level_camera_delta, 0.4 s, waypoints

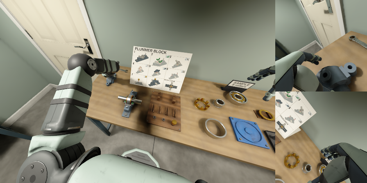R 441 254 219, 0 100 0, 25 0 97, 81, tips 13 -10 103, 18 89 104, 3 90 105, -11 90 102. L -240 543 601, 14 91 40, 95 -1 -31, 81, tips 13 11 103, 20 -90 104, 5 -90 105, -8 -34 55. Base. Head 14 52. Camera 598, 0 79 62, 100 0 0

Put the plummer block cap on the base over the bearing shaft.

R500500500 L500525499500500500500t500500501i499501500m500500500 B500500500
